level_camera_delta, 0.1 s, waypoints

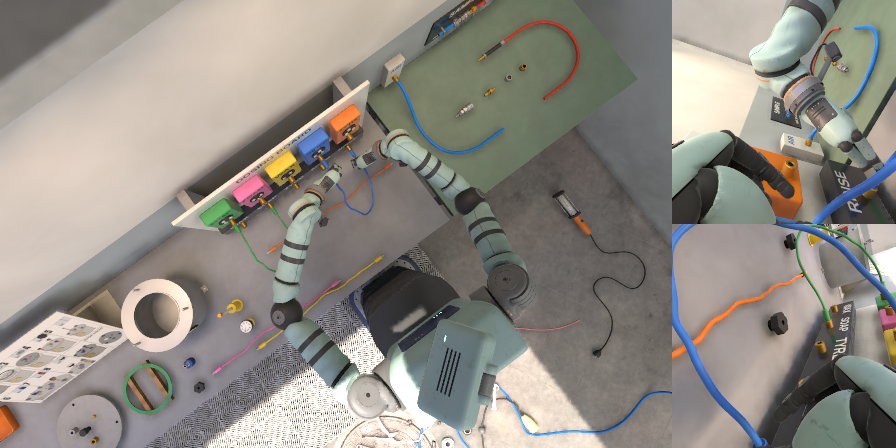R 63 1242 302, -22 91 34, -83 1 -56, 13, tips 12 21 105, 13 58 105, 5 36 62. L -31 1111 231, -6 86 51, -72 32 -62, 13, tips 13 -21 105, 13 -58 105, 5 -36 62. Base. Camera 1323, -1 100 6, 100 1 0

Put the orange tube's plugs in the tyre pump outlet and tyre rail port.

R512485490501509500499t500500500i500500500m500500500 L503487484498491501501t500501500i500500500m500500500 B500500500
